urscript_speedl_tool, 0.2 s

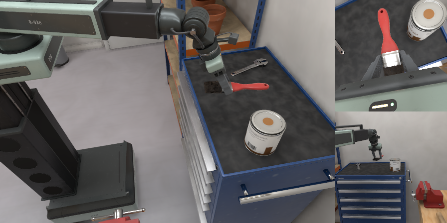R 167 525 609, 43 90 0, -1 0 -100, 50. Camera 685, -5 73 69, 100 7 0

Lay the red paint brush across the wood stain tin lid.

speedl(in_tool([0.104, 0.188, 0.047, 0.00, 0.00, 0.00]), a=5)
rq_move(161)
